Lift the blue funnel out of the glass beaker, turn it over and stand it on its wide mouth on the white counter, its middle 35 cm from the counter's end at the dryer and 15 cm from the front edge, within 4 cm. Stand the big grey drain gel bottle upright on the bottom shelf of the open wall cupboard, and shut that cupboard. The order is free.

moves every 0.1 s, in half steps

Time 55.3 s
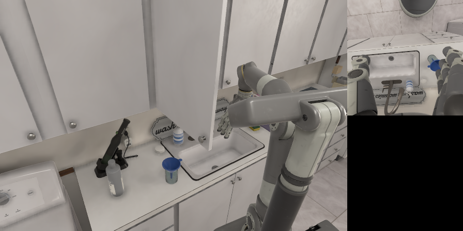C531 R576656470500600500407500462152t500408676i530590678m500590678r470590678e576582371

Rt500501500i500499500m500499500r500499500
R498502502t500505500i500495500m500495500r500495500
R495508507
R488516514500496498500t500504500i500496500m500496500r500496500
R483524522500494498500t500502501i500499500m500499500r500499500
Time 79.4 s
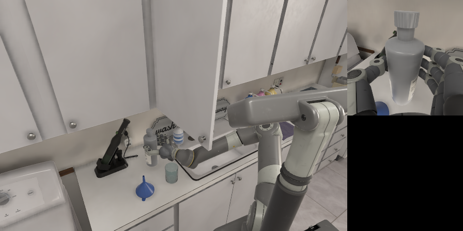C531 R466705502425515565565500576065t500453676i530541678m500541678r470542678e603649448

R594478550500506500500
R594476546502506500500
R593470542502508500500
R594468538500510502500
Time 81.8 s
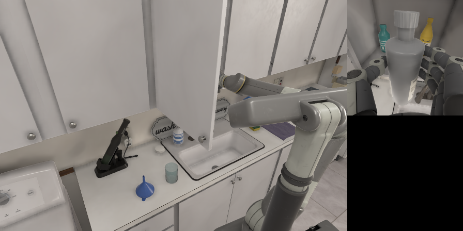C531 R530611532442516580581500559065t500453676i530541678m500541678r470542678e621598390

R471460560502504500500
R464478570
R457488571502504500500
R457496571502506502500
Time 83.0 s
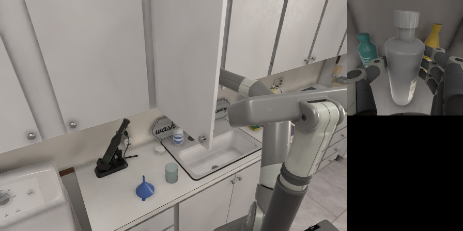C531 R509613567446515583584500555065t500453676i530541678m500541678r470542678e591604421

R500506498
R501502496500502500500
hold
hold
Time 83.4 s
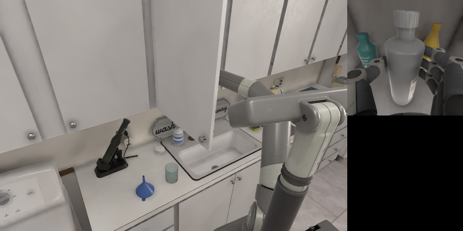C531 R509613567447515583584500554065t500453676i530541678m500541678r470542678e591604421

R500506498t500521496i500490499m500488498r500488497
Rt500508499i500496499m500496499r500495499
Rt500499500i500501500m500501500r500501500
Rt500498500i500502500m500502500r500502500
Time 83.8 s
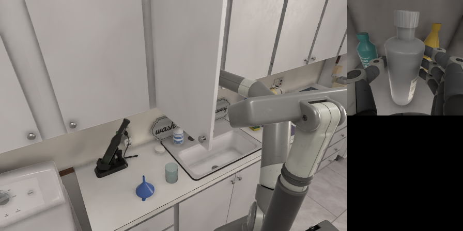C531 R509613567447515583584500554069t500451676i530543678m500543678r470543678e591604421

Rt500497500i500503500m500503500r500503500
Rt500497500i500503500m500503500r500503500
Rt500491500i500511500m500511500r500511500
Rt500492500i500510500m500509500
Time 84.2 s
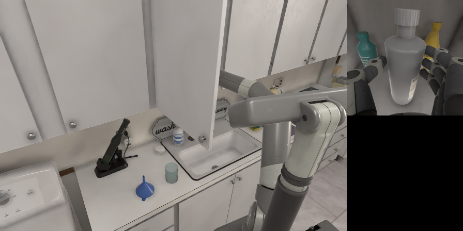C531 R509614567447515583584500554082t500445676i530551678m500551678r470551678e591604421

Rt500496500i500507500r500507500
Ri500502500r500502500
Rt500498500i500503500m500504500r500503500
R505500493t500492500i500509500m500509500r500508500
R511500481i500508500r500508500
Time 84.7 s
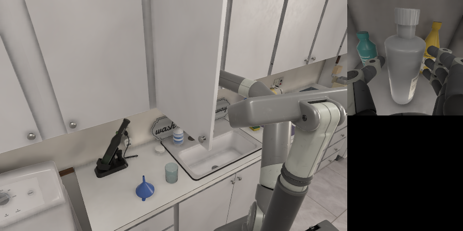C531 R510614566447515583584500554094t500441676i530558678m500558678r470558678e591604420

R523498465
R531498450
R541500437
R545500430
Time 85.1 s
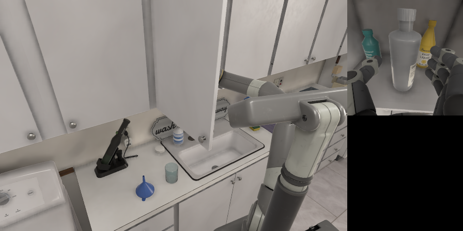C531 R516614556447515584584500554104t500435676i530562678m500562678r470563678e600600411

R545504428
R543510425
R539522429504500503500
R528540433508502503500e557504456
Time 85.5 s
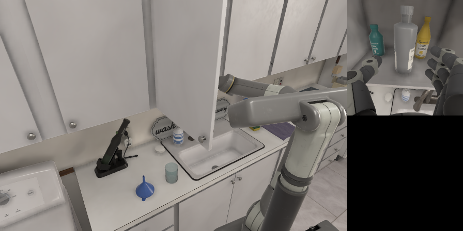C531 R526616540448514584585500553104t500435676i530562678m500563678r470563678e613597397

R516560442510502503500e547508470
R501580450511502506500e541518494
R492594456513504508500e538530520
R489602462515506508500e533538539
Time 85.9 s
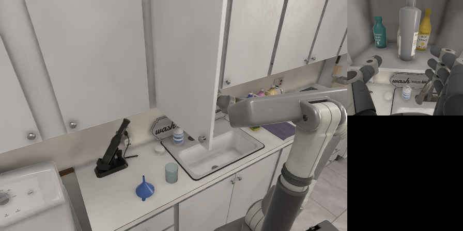C531 R527632528450504586586498550104t500435676i530563678m500563678r470563678e622600395

R487604464515508506500e530548557
R485602463515508506500e528560571
R487602464515506508500e527574581
R489602464515506508500e526590589
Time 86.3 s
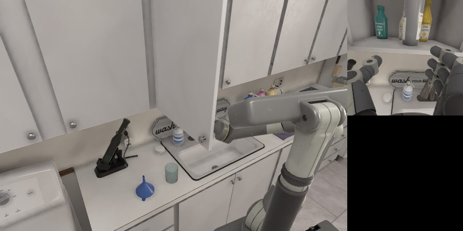C531 R525655520455491589589498545104t500435676i530563678m500563678r470563678e628613409

R487600462515506506500
R483596461517508507500
R476590456517508507500
R467576449517506507500
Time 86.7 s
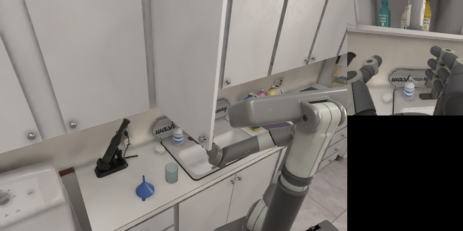C531 R521676510460479589592497540104t500435676i530563678m500563678r470563678e631639430

R458560443517506507500
R447544434519506507500
R438532428519508507500
R432524424519508507500
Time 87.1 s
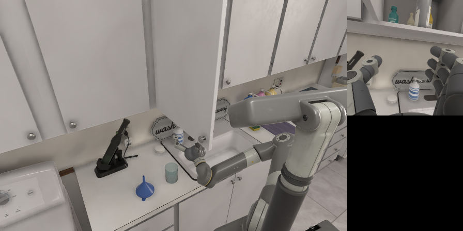C531 R510686496466465587594496535104t500435676i530563678m500563678r470563678e622668445

R430520423521506507500e415618544
R428518423521506507500e406608535
R428518423521506507500e402608522
R429520421519506507500e399600512
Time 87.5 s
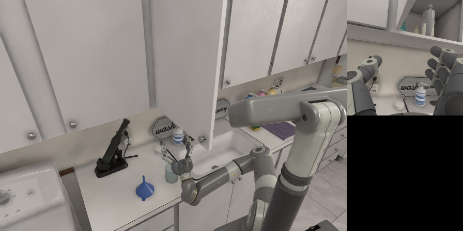C531 R494691479472451582595495530104t500435676i530563678m500563678r470563678e602694452

R430518423520506505500e396586503
R432514426520506505500e401570498
R439502433518504505500
R451480446514502504500
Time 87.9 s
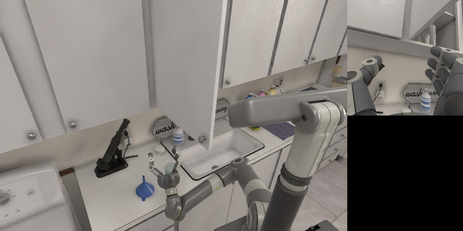C531 R479693462478439576597495524104t500435676i530563678m500563678r470563678e580710452

R465456461510502503500
R479432477
R490412488500500500500e484450516
R499398494
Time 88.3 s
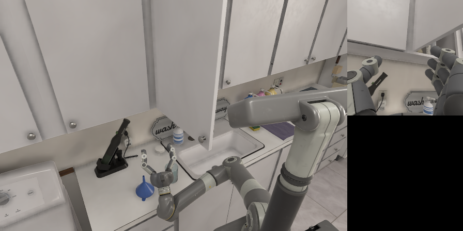C531 R474679456480436574597496522104t500435676i530563678m500563678r470563678e572706453

R500392498498500500500
R500394500496498499500
R500402498496498497500e501440510
R502418498e501444508
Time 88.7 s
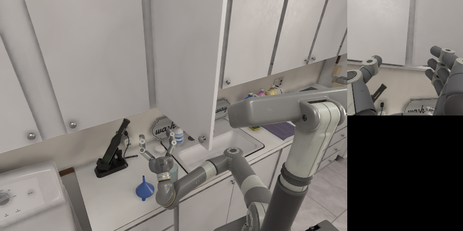C531 R474656456479438575597495523104t500435676i530563678m500563678r470563678e572694456

R502436498500500500500
R500458500
R500476500
R500490500500500500500
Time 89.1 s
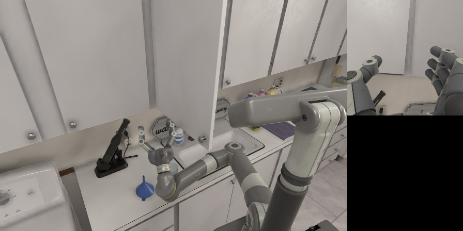C531 R474646456479438576597495523104t500435676i530563678m500563678r470563678e572688457

R500498500
hold
hold
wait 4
R506502503
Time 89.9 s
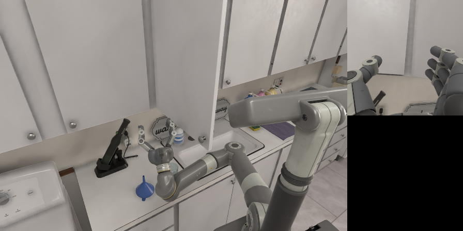C531 R474646456479438576597495523104t500435676i530563678m500563678r470563678e571687457

R511500508
R522498515
R531498521498502500500
R538494528496506499500
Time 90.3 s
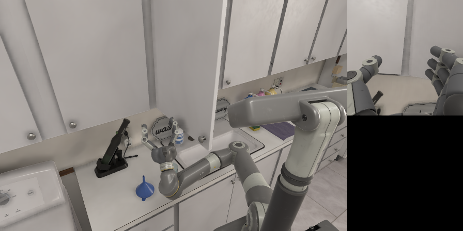C531 R478645459480438576597495522104t500435676i530563678m500563678r470563678e577687457

R543488537494508499500e545494498
R546484543490512499500e541496498
R549480550488516498500e535502497
R551478552486516498500r500506499e533502497
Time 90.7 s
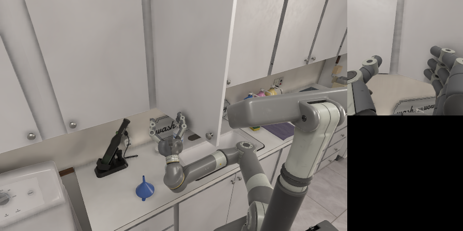C531 R488643468486444582599496514104t500435676i530563678m500563678r470559679e585687457

R549478552486514498500r500506499
R547478551486510498500r500506499
R547482551484508500500r500501500
R549484554484506500500
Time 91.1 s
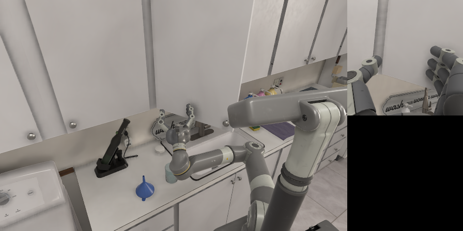C531 R499638479493454589600496506104t500435676i530563678m500563678r470564678e594686455

R547484555484504500500
R546484557484500500500r500499500e559476486
R546488559484496500500e572466480
R547488563484494500500e576460475
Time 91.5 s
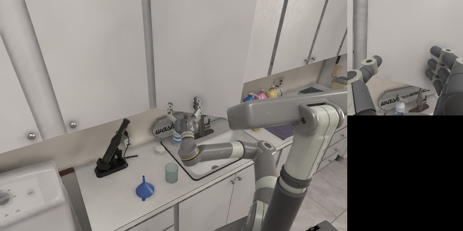C531 R509636492493465593600496506104t500435676i530563678m500563678r470562678e607682452

R547490565484492500500e580458467
R542494571484490500500e578458463
R540494572482486499500e579460457
R537494576482482497500
